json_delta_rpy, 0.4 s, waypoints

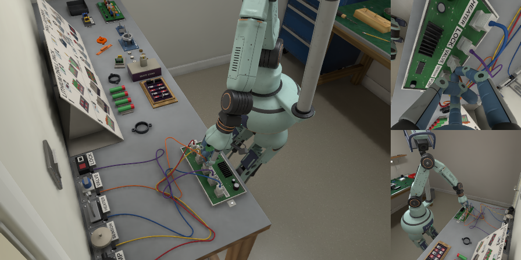R 355 272 68, 32 1 -95, 95 1 32, 13, tips 0 29 101, 7 3 146, -7 2 146. Base. Camera 696 819 901, -32 -61 -73, -90 43 3

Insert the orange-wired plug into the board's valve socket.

{"arm": {"position": {"x": 0.1, "y": -0.2, "z": -2.5}, "rotation": {"roll": 0.0, "pitch": 0.2, "yaw": -0.1}, "grip": 0.22, "thumb": {"thumb_x": 0.0, "thumb_y": 0.0, "thumb_z": 0.9}, "index": {"index_x": 15.1, "index_y": 10.3, "index_z": 0.7}, "middle": {"middle_x": -12.1, "middle_y": 6.6, "middle_z": -1.4}}, "base": {"forward": 0.0, "left": 0.1, "turn_left": 0.0}}
